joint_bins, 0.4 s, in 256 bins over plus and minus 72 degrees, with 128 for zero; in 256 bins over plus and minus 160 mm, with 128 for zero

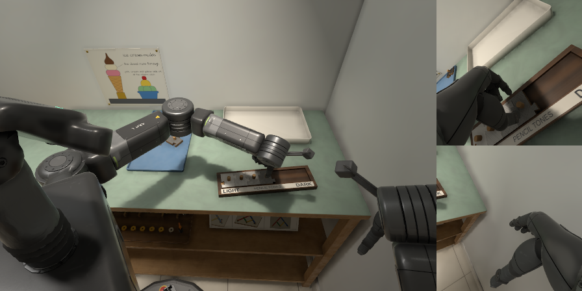R joints 92 48 -58 103 -116 95 -134, 544 -234 236, 0 0 -100, 100 0 0, 96, tips 15 -12 123, 21 106 124, 4 106 125, -13 107 122, -28 104 102. L joints 93 19 -91 83 54 -105 115, 579 125 62, 0 1 -100, -57 -82 -1, 20, tips 15 -22 124, 15 -71 126, 7 -44 74, -10 -40 66, -22 -39 59. Torso joints 233. Base. Camera 165 -251 693, 37 63 -69, 85 -53 -3

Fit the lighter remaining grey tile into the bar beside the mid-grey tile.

128 128 128 128 128 128 128 255 128 128 128 128 128 128 128 128 128 128 128 128 128 128 128 133 163 127 166 127 140 109 54 128 128 128 128 128 128 128 128 128 128 128 128 128 128 128 128 128 128 128
